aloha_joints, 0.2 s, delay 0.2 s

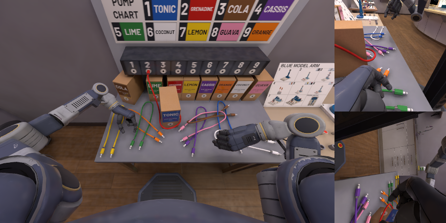R joints 104 40 -75 123 103 -109 -113, 287 -221 983, 50 34 -80, -57 82 0, 26, tips 15 18 125, 15 75 126, 7 44 74, -10 40 66, -22 39 60. L joints 54 68 -97 72 121 -93 -55, 365 201 894, -64 -6 -77, -9 100 -1, 26, tips 15 -18 124, 15 -75 126, 6 -43 74, -9 -40 66, -21 -39 59. Torso joints 591. Base. Head 0 55. Camera 104 0 1441, 57 0 -82, 0 -100 0
[0.947, 1.195, -1.687, 1.249, 2.120, -1.628, -0.960, 0.27, 0.015, -0.018, 0.124, 0.015, -0.075, 0.126, 0.006, -0.043, 0.074, -0.009, -0.040, 0.066, -0.021, -0.039, 0.059, 1.814, 0.698, -1.304, 2.151, 1.794, -1.902, -1.966, 0.27, 0.015, 0.018, 0.125, 0.015, 0.075, 0.126, 0.007, 0.044, 0.074, -0.010, 0.040, 0.066, -0.022, 0.039, 0.060, 0.591, 0.000, 0.000, 0.000, 0.000, 0.960]

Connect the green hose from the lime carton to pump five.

[0.758, 1.171, -1.755, 1.108, 2.044, -1.755, -1.219, 0.27, 0.015, -0.018, 0.124, 0.015, -0.075, 0.126, 0.006, -0.043, 0.074, -0.010, -0.040, 0.066, -0.021, -0.039, 0.059, 1.818, 0.693, -1.310, 2.152, 1.787, -1.902, -1.969, 0.27, 0.015, 0.018, 0.125, 0.015, 0.075, 0.126, 0.007, 0.044, 0.074, -0.010, 0.040, 0.066, -0.021, 0.039, 0.060, 0.592, 0.000, 0.000, 0.000, 0.001, 0.958]
